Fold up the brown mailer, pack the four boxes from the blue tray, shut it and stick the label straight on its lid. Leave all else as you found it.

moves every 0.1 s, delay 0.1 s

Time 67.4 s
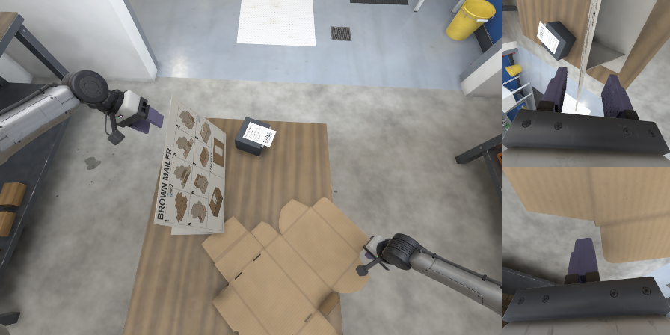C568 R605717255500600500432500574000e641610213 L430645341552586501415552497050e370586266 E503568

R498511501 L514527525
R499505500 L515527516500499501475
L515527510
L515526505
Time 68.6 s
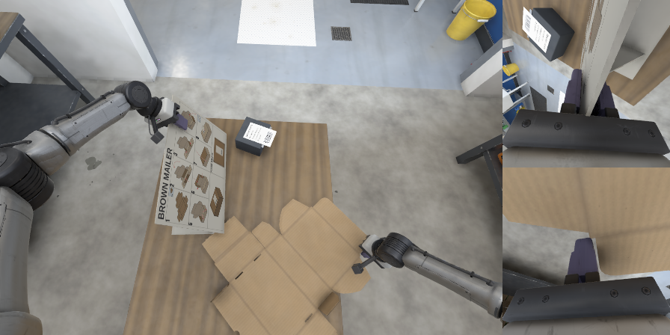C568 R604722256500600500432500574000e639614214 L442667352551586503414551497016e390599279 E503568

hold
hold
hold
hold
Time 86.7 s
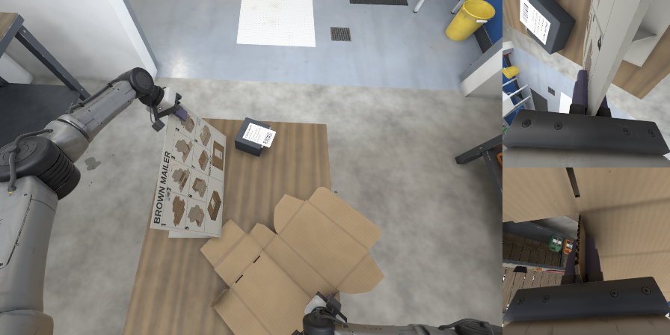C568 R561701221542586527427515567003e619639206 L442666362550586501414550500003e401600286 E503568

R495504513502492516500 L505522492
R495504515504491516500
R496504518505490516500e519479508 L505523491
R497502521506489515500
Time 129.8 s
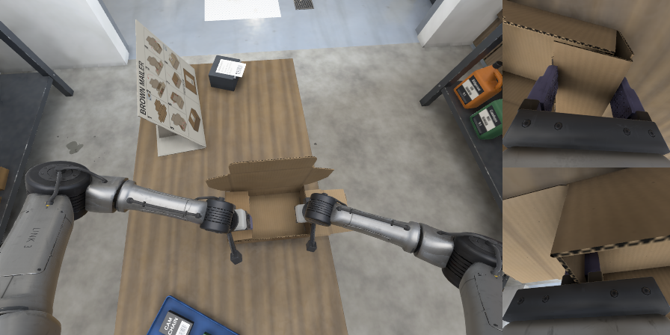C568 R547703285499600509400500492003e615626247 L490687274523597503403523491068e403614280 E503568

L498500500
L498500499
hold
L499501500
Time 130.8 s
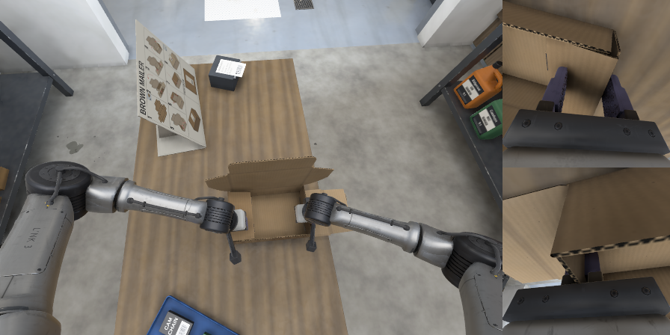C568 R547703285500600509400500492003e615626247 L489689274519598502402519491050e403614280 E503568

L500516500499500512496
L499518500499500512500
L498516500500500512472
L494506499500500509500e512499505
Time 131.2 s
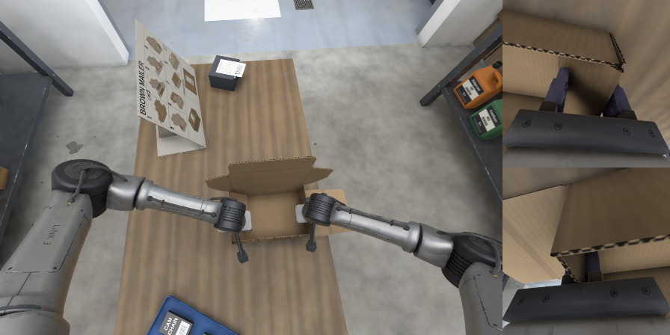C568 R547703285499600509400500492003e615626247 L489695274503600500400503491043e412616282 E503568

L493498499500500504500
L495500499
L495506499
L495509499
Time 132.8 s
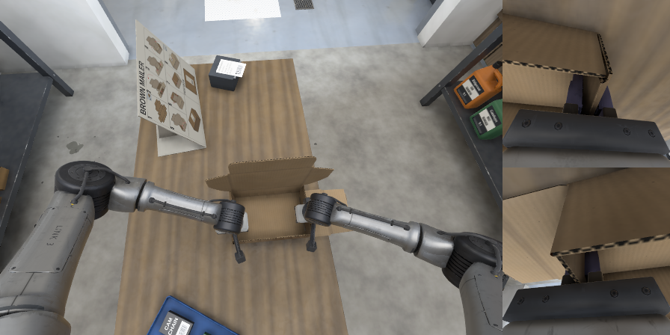C568 R547703285499600509400500492003e615626247 L485699274499600500400499490012e412618282 E503568

L500510499
L500511499
L500513499
L500515499
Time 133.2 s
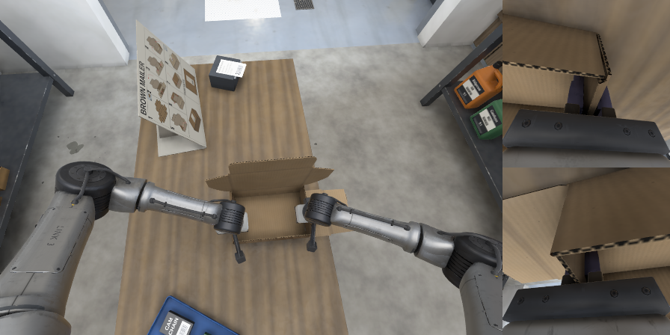C568 R547703285499600509400500492003e615626247 L485699274499600501400499490011e413618281 E503568

L500515499
L500514498
L500515498
L500515498
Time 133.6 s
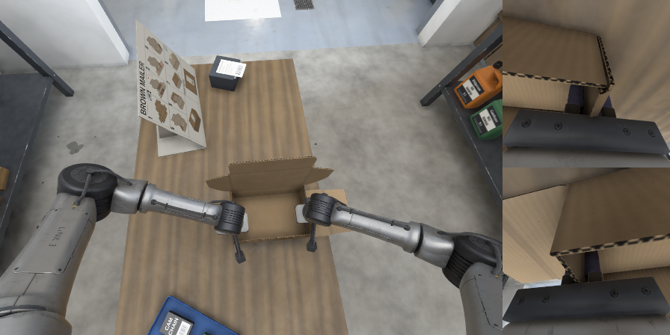C568 R547703285499600509400500492003e615626247 L485701274499600501400499490011e413619281 E503568

hold
hold
hold
hold
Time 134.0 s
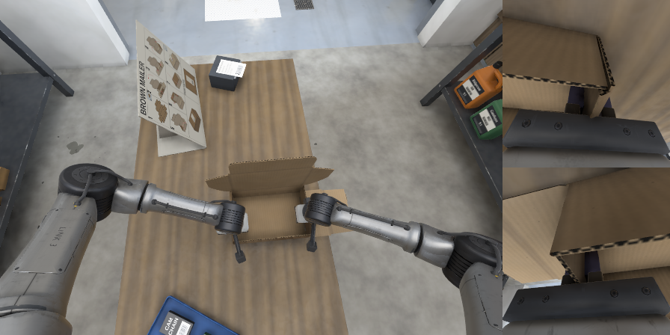C568 R547703285499600509400500492003e616626247 L485701274498600500401498490010e413619281 E503568

hold
hold
hold
hold
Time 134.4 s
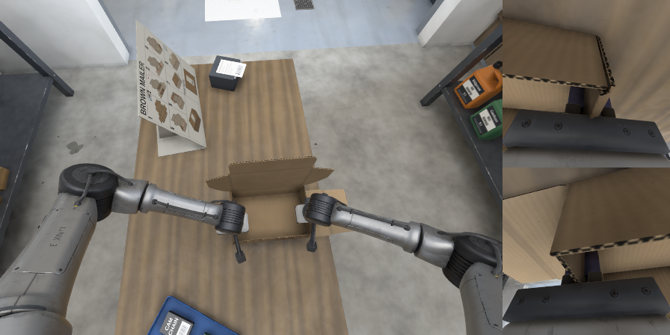C568 R547703285499600509400500492003e616626247 L485701274498600500401498490010e413619281 E503568

L500513499500501501496
L499512499
L498513499
L498514499
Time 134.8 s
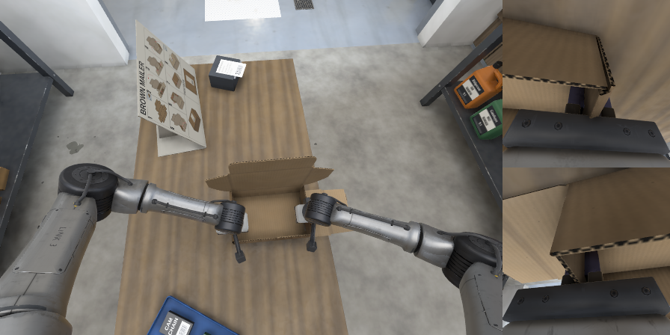C568 R547703285499600509400500492003e615626247 L485701274498600500401498490010e413619281 E503568

L498515499
L498516499501500502504e506504499
hold
hold
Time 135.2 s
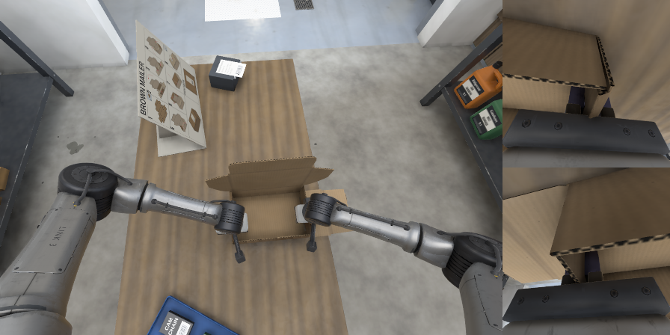C568 R547703285499600509400500492003e615626247 L485702274498600500401498490009e413619281 E503568

hold
hold
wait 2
L498510499
L499505499501501502490
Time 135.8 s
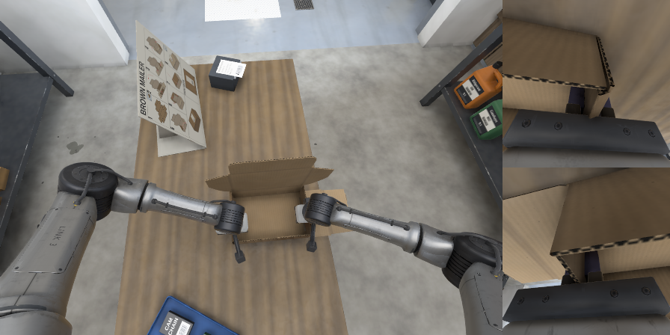C568 R547703285499600509400500492003e615626247 L485702274498600500401498490009e413619281 E503568

L499501499
L499498499
L500497499
hold
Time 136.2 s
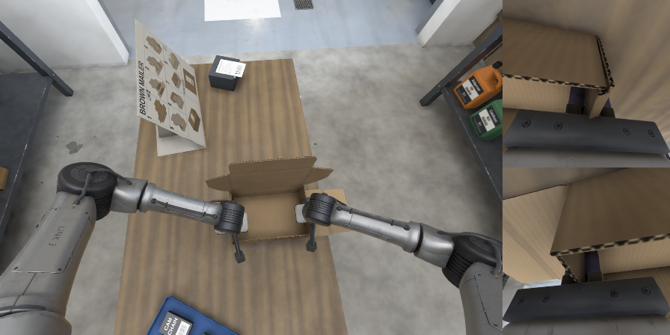C568 R547703285499600509400499492003e615626247 L485701274498600500401498490009e413618281 E503568

L499501499
L499504499
L499506499
L499507499
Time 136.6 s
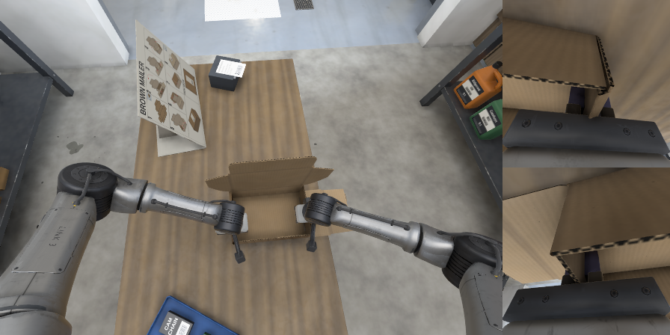C568 R547703285499600509400500492003e615626247 L485702274499600500401498490009e413619281 E503568

L499508499
L499510499
L499512499
L499514499
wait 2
L499515499501501502508
L499515500
hold
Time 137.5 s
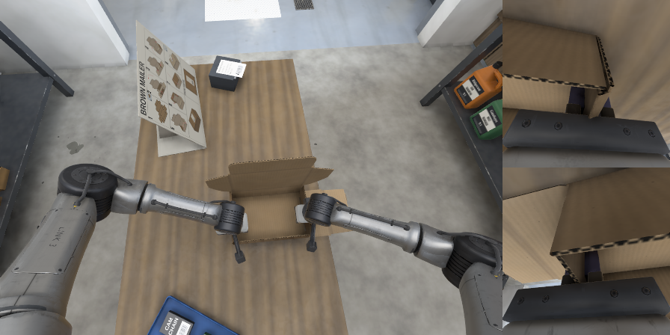C568 R547703285499600509400500492003e615626247 L485702274499600500401499490009e413619281 E503568

hold
L498515500501500502508
L498516500
L498516500
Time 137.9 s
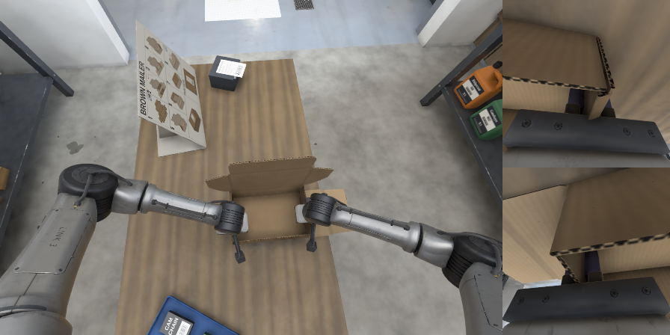C568 R547703285499600509400500492003e615626247 L485702274498600500400498490010e413619281 E503568

L498517500
hold
hold
hold
L498517500
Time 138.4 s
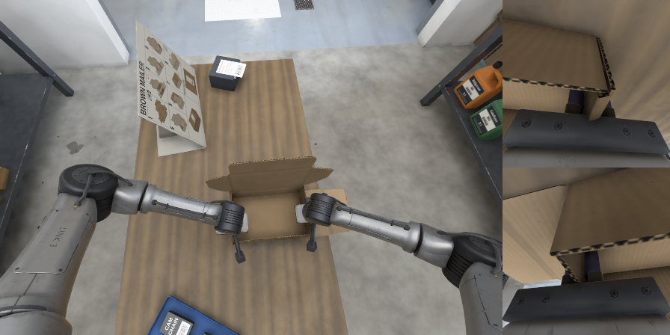C568 R547703285499600509400500492003e615626247 L485702274498600500401498490010e413619280 E503568

L498518501
hold
L498519501
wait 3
R500506499500501500517 L498518500
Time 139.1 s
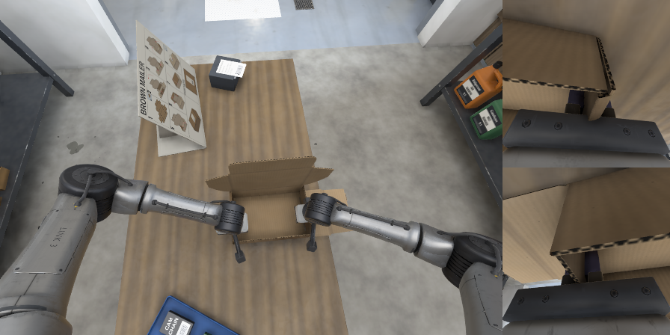C568 R547703285499600509400500492003e615626247 L485702274499600500401499490010e413619280 E503568

hold
hold
L499517500
hold
hold
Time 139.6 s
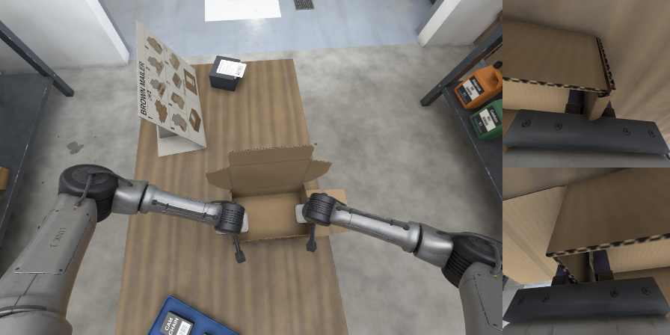C568 R547703285499600509400500492020e615626247 L485702274499600500401499490010e413620280 E503568

hold
hold
R501502500 L499515500501501502490
R501499500 L499513499
R502497500 L499510500
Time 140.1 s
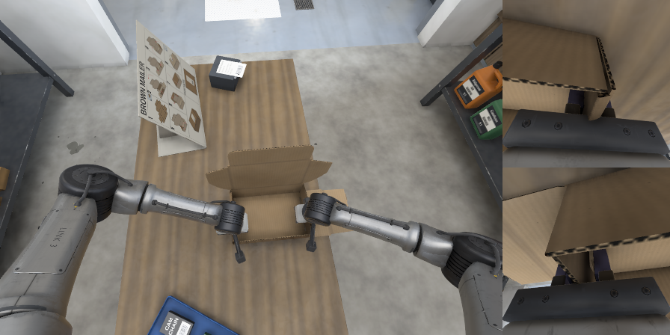C568 R547703285499600508400500492020e615626247 L485702274499600500400499490010e413619280 E503568

R502495500 L499509500
R501496499 Le505501501
hold
hold
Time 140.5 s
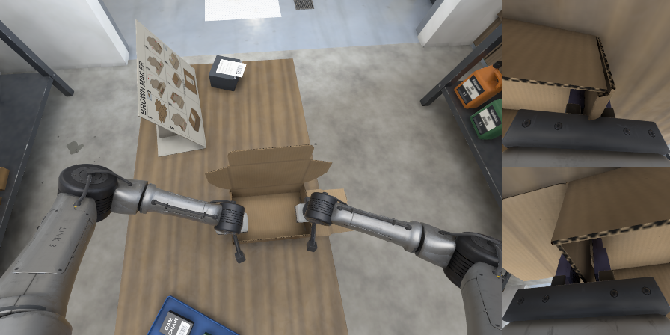C568 R547701285499600509400500493020e616626247 L485702274499600500401499490009e413619281 E503568

hold
L499511500
L499512500501501502506
L499514500
R501500500 L499515500
hold
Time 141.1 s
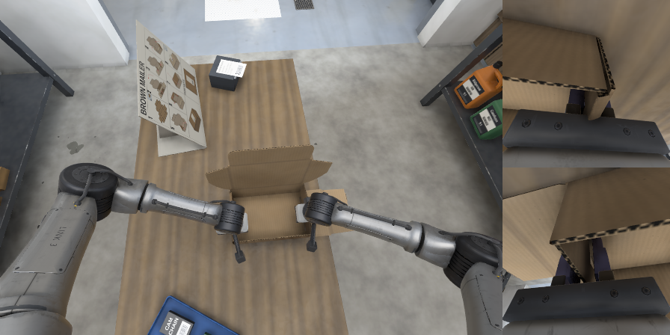C568 R547701285499600509400500493020e616626247 L485702274499600500400499490009e413619281 E503568

L499516500
L499517500
hold
hold
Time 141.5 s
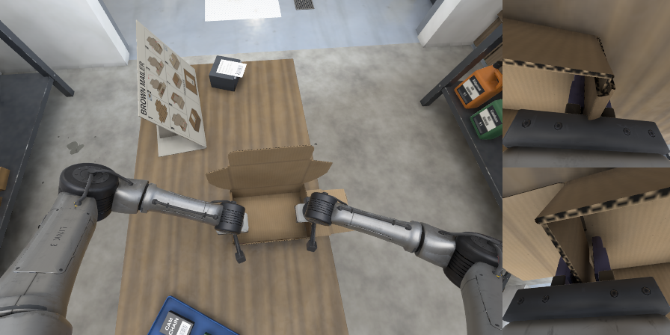C568 R547701285499600509400500493020e616626247 L485702274498600500400498490010e414619281 E503568

hold
hold
hold
hold
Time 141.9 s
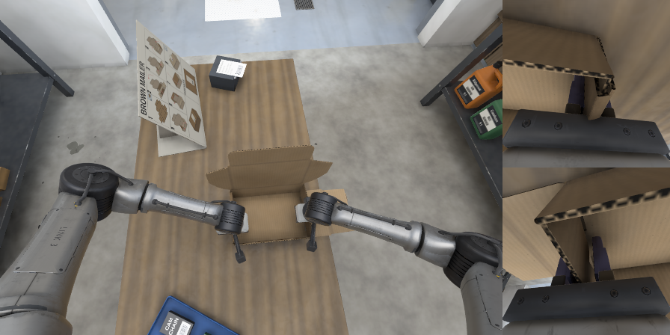C568 R547701285499600509400500493020e616626247 L485702274498600500400498490010e414619281 E503568

R502500498
hold
hold
hold
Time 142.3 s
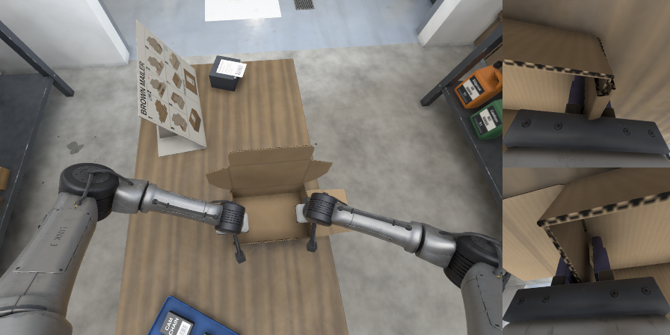C568 R547701285499600509400500493020e616626247 L485702274498600500400498490010e414619281 E503568

L499512499
L499508499501500502517
L500503499
R501500499 L500498500
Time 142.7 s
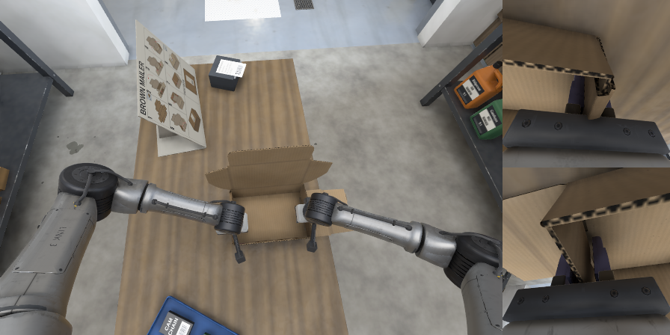C568 R547701285499600509400500493020e616626247 L485702274498600500400498490010e413619281 E503568

L500496500
L501496500
R500501500 L500497500
hold
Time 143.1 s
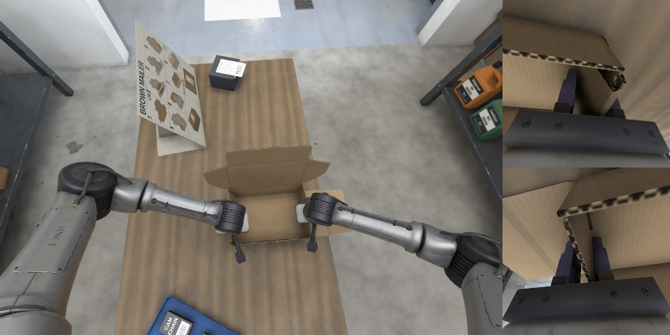C568 R547701285500600509400500493020e616625247 L485700274497600500401497490027e413618281 E503568

L499500500500500500497
L500501500500500500509
hold
hold
hold
